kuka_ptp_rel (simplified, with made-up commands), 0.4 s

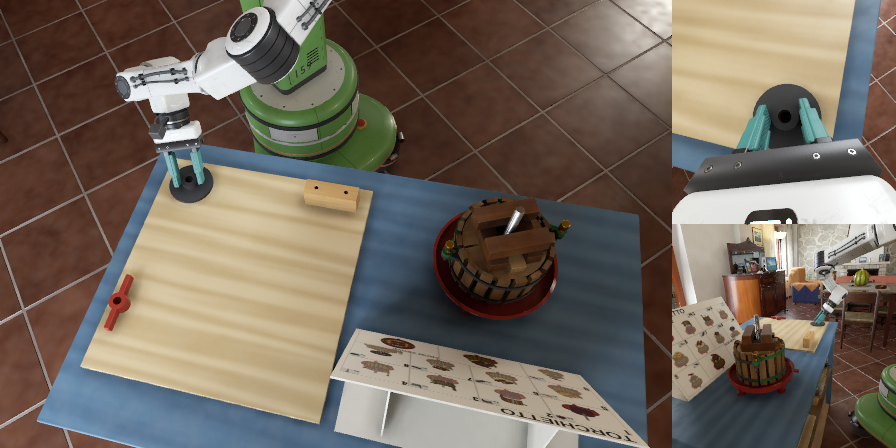R joints 73 72 113 73 -46 -85 52, 259 -529 38, 52 -34 -79, -55 -83 0, 42. Torso joints 486. Base. Camera 999 -658 1014, -39 27 -88, 65 76 -5

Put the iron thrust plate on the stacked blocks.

PTP_REL {A1 -0.06, A2 0.06, A3 -0.04, A4 0.05, A5 -0.03, A6 -0.01, A7 0.10}
GRIP(0.2)
